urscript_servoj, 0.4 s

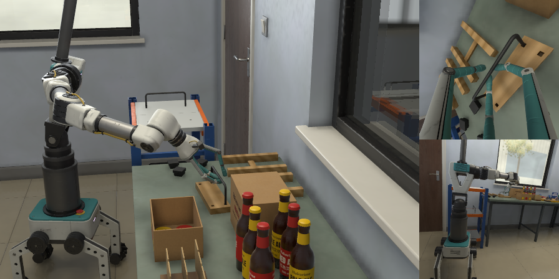R joints 112 72 -110 50 -46 52 -55, 769 -629 841, 65 20 -73, -70 -21 -68, 19, tips 0 -15 200, 14 8 199, -14 8 200. Torso joints 172. Base. Camera 810 -2407 1620, -4 94 -34, 100 4 -1
servoj([1.9603, 1.2586, -1.9268, 0.8665, -0.7998, 0.9089, -0.9525])
rq_move(228)
set_thumb([0.000, -0.015, 0.200])
set_index([0.014, 0.008, 0.199])
set_middle([-0.014, 0.008, 0.200])
set_torso([0.172])
set_base([0.000, 0.000, 0.0000])

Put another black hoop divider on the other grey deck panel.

rq_move(253)
set_thumb([0.000, -0.005, 0.200])
set_index([0.007, 0.004, 0.199])
set_middle([-0.005, 0.003, 0.200])
set_base([0.000, 0.000, -0.0003])
